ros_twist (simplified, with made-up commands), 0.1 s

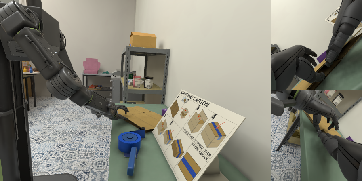R 486 -16 751, 9 12 -99, 60 79 15, 25, tips 46 87 63, 22 121 81, 3 128 86, -14 119 85, -33 103 72. L 537 78 789, 76 -10 -64, -64 8 -76, 40, tips 12 -20 105, 18 -86 105, 3 -58 105, -11 -80 102, -23 -63 92. Base. Camera 404 -885 1165, 21 96 -20, 98 -20 6

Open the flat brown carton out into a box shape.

right_twist: {linear: {x: 0.000, y: 0.000, z: 0.000}, angular: {x: 0.00, y: 0.00, z: 0.00}}
right_gripper: {position: 0.025}
right_thumb: {thumb_x: 0.000, thumb_y: 0.000, thumb_z: 0.000}
right_index: {index_x: 0.000, index_y: 0.000, index_z: 0.000}
right_middle: {middle_x: 0.000, middle_y: 0.000, middle_z: 0.000}
right_ring: {ring_x: 0.000, ring_y: 0.000, ring_z: 0.000}
right_little: {little_x: 0.000, little_y: 0.000, little_z: 0.000}
left_twist: {linear: {x: 0.004, y: -0.002, z: 0.002}, angular: {x: 0.00, y: 0.00, z: 0.00}}
left_gripper: {position: 0.035}
left_thumb: {thumb_x: 0.000, thumb_y: 0.000, thumb_z: 0.000}
left_index: {index_x: -0.001, index_y: 0.047, index_z: 0.001}
left_middle: {middle_x: 0.000, middle_y: 0.000, middle_z: 0.000}
left_ring: {ring_x: 0.000, ring_y: 0.032, ring_z: 0.000}
left_little: {little_x: 0.000, little_y: 0.000, little_z: 0.000}
cmd_vel: {linear: {x: 0.000, y: 0.000}, angular: {z: 0.00}}
